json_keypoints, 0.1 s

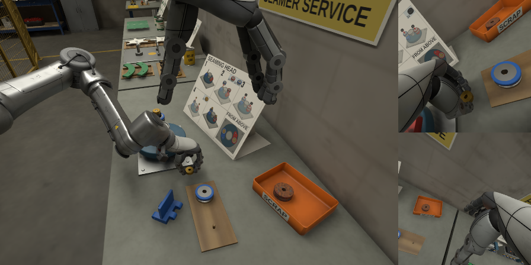R 602 116 1332, 0 0 -100, 100 0 0, 104, tips 9 -10 133, 25 112 135, 7 113 135, -11 113 131. L 565 398 898, 0 0 -100, -92 -39 0, 22, tips 15 -31 134, 26 -68 135, 6 -69 135, -11 -44 63. Camera 566 -138 1457, 5 80 -60, 100 -8 -2
{"right": {"points": [602.8, 116.2, 1452.0, 540.6, 115.9, 1332.2, 664.3, 115.9, 1331.9], "thumb": [8.8, -9.9, 133.1], "index": [24.9, 112.2, 134.9], "middle": [6.5, 112.7, 135.3], "ring": [-11.4, 113.1, 131.4]}, "left": {"points": [565.4, 398.1, 1018.2, 546.3, 390.2, 898.1, 584.6, 406.5, 898.2], "thumb": [15.3, -30.6, 134.0], "index": [25.6, -68.1, 135.4], "middle": [6.2, -68.7, 135.0], "ring": [-10.8, -44.3, 63.2]}}

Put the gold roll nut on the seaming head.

{"right": {"points": [602.3, 115.8, 1452.2, 540.3, 115.6, 1332.3, 664.0, 115.6, 1332.1]}, "left": {"points": [563.3, 401.2, 1063.9, 550.9, 396.3, 943.9, 575.4, 406.7, 943.9], "thumb": [16.3, -46.6, 129.0], "index": [24.1, -59.5, 132.7], "middle": [6.8, -62.7, 133.0], "ring": [-10.8, -44.7, 61.3]}}
